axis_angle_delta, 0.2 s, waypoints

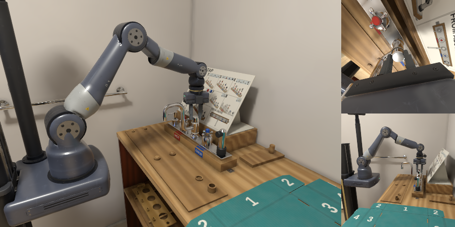R 615 42 154, 0 0 -100, 96 -27 0, 32. Base. Camera 51 -730 510, 46 82 -34, 87 -49 -1

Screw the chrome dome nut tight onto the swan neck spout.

position: 0.0 0.1 0.0; rotation: 0.00 0.00 -1.00 29.0; gripper: 0.0
base: 0.0 0.0 0.0
